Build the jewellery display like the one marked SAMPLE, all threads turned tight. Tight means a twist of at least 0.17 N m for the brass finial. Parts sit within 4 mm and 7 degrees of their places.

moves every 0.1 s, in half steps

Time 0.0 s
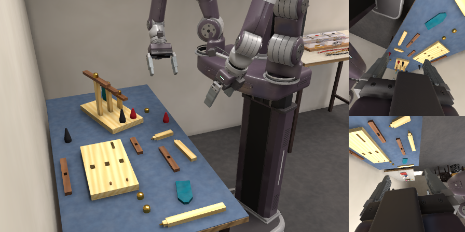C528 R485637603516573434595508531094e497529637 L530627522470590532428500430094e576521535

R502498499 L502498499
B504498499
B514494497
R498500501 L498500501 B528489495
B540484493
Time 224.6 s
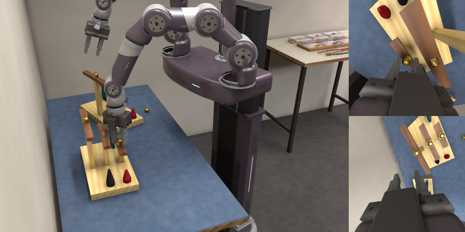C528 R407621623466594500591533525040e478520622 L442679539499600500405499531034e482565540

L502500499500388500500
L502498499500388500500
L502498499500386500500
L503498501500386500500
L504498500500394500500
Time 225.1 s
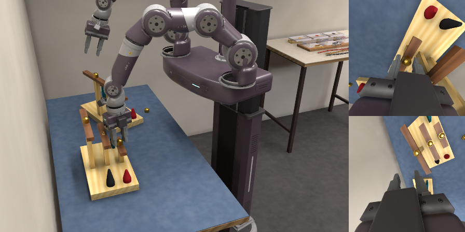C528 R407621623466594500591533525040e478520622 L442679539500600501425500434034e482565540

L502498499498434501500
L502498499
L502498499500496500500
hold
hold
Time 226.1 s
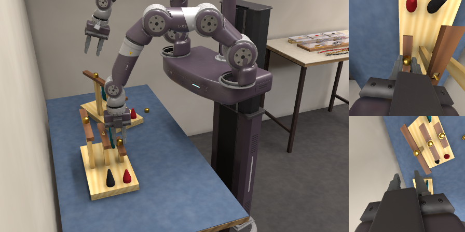C528 R407621623466594500591533525040e478520622 L442679539499600501400499492024e482565540

L502498499500614500500
L502498499500612500500
L502498499500612500500
L502498499500612500500
L502498499500614500500
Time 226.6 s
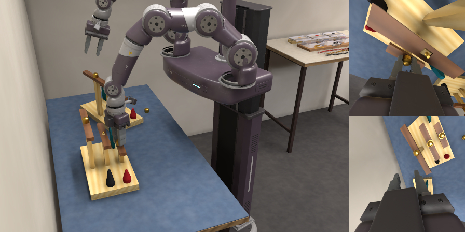C528 R407621623466594500591533525040e478520622 L442679539500600500441500581024e482565540

L502498499501612502500
L502498499501612502500
L503498501500612500500
L503498501500614500500
L503498501500614500500
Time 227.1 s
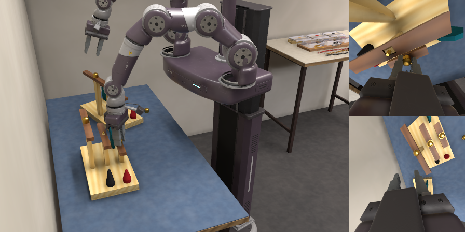C528 R407621623466594500591533525040e478520622 L442679539500600500540500592024e482565541

L502498499501612502500
L502498499501612502500
L503498501500612500500
L503498501500614500500
L503498501500614500500
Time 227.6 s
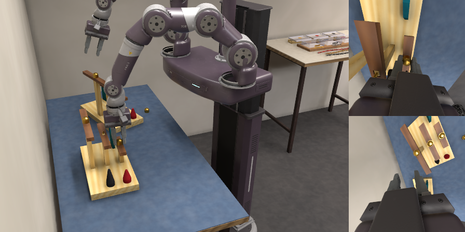C528 R407621623466594500591533525040e478520622 L442679539500600500599500513024e482565541

L502498499500612500500
L502498499500612500500
L502498499501612502500
L502498499501604502500
L502498499500568500500
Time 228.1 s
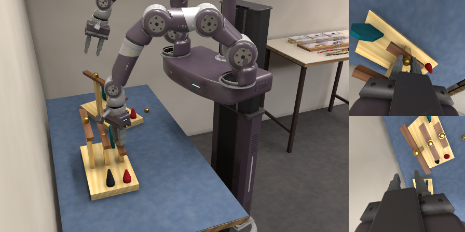C528 R407621623466594500591533525040e478520622 L442679539500600500567500426024e482565541

L502498499500526500500
hold
hold
L503498501501454502510
L503498501501408502500
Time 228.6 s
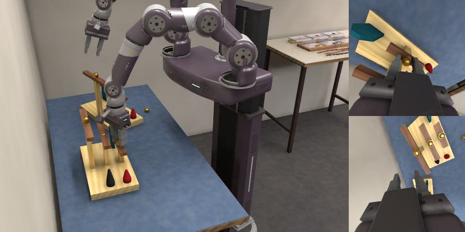C528 R407621623466594500591533525040e478520622 L442679539499600501579501438034e482565540

L504498498500388500500
L504500498500388500500
L502500499500388500500
L503498501500388500500
L503498501500388500500
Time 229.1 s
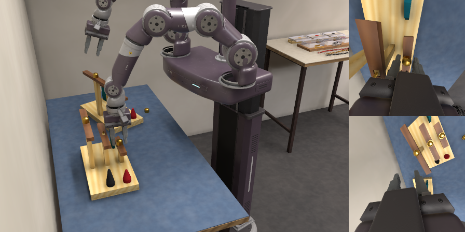C528 R407621623466594500591533525040e478520622 L442679539499600500594501535034e482565540

L504498500500386500500
L504498498500386500500
L502498499500388500500
L502498499500388500500
L503498501500388500500
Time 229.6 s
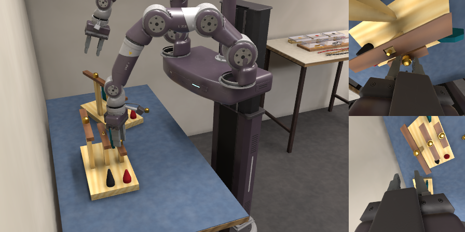C528 R407621623466594500591533525040e478520622 L442679539500600500518500598034e482565541

L502498499500388500500
L502498499501388502500
L502498499501388502500
L504498500500388500500
L504500500500388500500
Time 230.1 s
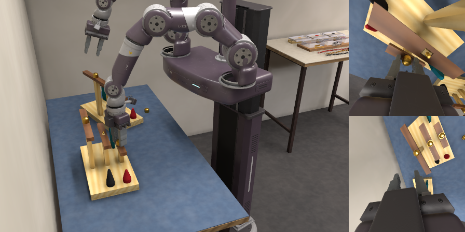C528 R407621623466594500591533525040e478520622 L442679539500600500425500566034e482565541

L502500499500388500500
L502498499500388500500
L502498499501388502500
L503498501501388502500
L503498501500386500500
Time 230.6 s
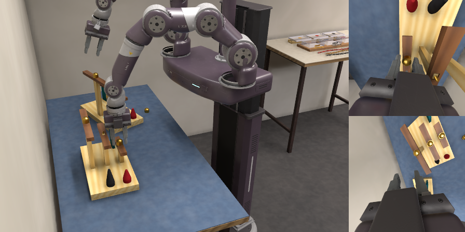C528 R407621623466594500591533525040e478520622 L442680539499600500405500470034e482565540

L502498499500388500500
L502498499500396500500
L502498499500432500500
hold
hold
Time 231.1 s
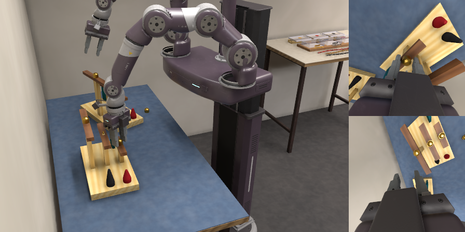C528 R407621623466594500591533525040e478520622 L442679539500600501439500421034e482565540

hold
L504498500500546500466
L504498500500592500500
L502500499501612502500
L502500499501612502500
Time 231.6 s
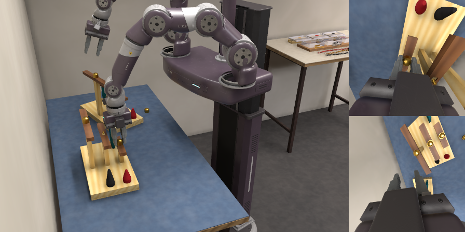C528 R407621623466594500591533525040e478520622 L442679539499600501404500472024e482565540

L502498499500612500500
L502498499500612500500
L502498499500612500500
L502498499500612500500
L503498501501612502500
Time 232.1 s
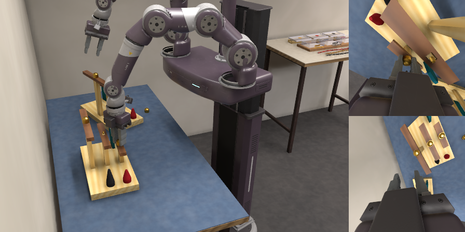C528 R407621623466594500591533525040e478520622 L442680539500600500426500568024e482565540

L503498501501614502500
L502498499500612500500
L502498499500612500500
L502498499500612500500
L503498501501612502500
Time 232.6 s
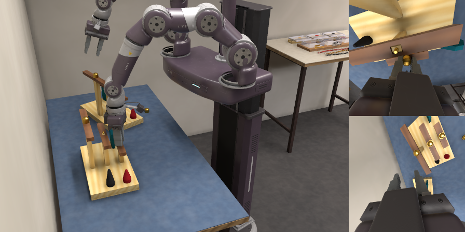C528 R407621623466594500591533525040e478520622 L442680539500600500520500598024e482565540

L503498501500614500500
L503498501500614500500
L502498499500612500500
L504498498500612500500
L502498499500612500500
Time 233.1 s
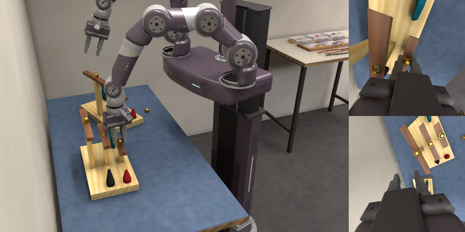C528 R407621623466594500591533525040e478520622 L442680539500600500594500534024e482565540

L502498499500612500500
L503498501500614500500
L504498500501614502500
L504498498501612502500
L502498499500604500500
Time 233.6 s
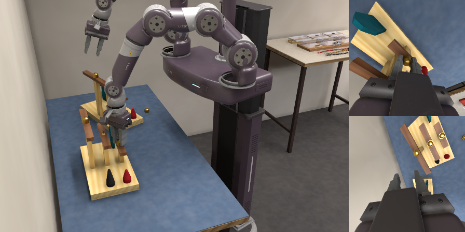C528 R407621623466594500591533525040e478520622 L442680539499600500578501437024e482565540

L502498499500566500500
L502498499500526500500
hold
hold
L503498501500454500510
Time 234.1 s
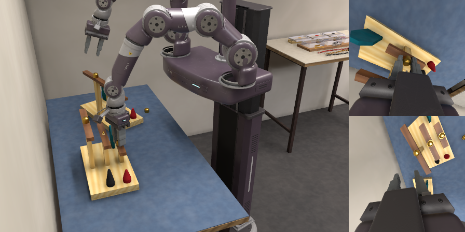C528 R407621623466594500591533525040e478520622 L442680539500600500566500425024e482566540

L503498501500408500500
L503498501500390500500
L504500498498388501500
L504500498498388501500
L502498499500388500500
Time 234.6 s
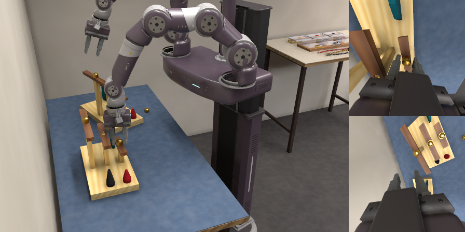C528 R407621623466594500591533525040e478520622 L442680539500600500599500515034e482566541

L502498499501388502500
L502498499500386500500
L503498501500388500500
L503498501500388500500
L504498500500388500500
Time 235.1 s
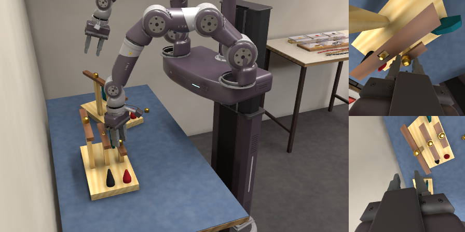C528 R407621623466594500591533525040e478520622 L442680539500600500538500592034e482566541

L502498499500388500500
L502498499500388500500
L502498499500388500500
L504498498500388500500
L502498499501388502500
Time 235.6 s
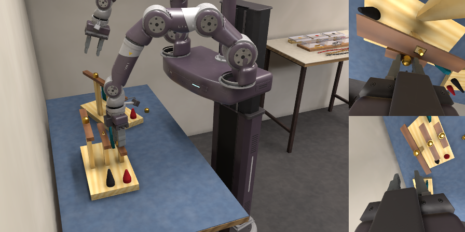C528 R407621623466594500591533525040e478520622 L442680539500600500441500581034e482566540

L503498501501388502500
L503498501500388500500
L503498501500388500500
L502500499500388500500
L504500498500388500500
